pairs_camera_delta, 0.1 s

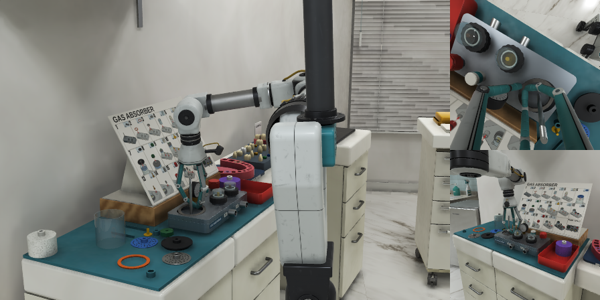R -85 166 1815, 7 93 36, -43 35 -83, 3, tips 0 -14 199, 4 3 199, -4 2 199. Base. Camera 665, -1 -97 -24

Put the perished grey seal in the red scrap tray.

position x=+0 y=+0 z=+0 rotation rx=+0.0 ry=+0.0 rz=+0.1 grip=-1 thumb thumb_x=+0 thumb_y=+8 thumb_z=-2 index index_x=-12 index_y=-8 index_z=-5 middle middle_x=+11 middle_y=-6 middle_z=-4 | base forward=+0 left=+0 turn_left=+0.0
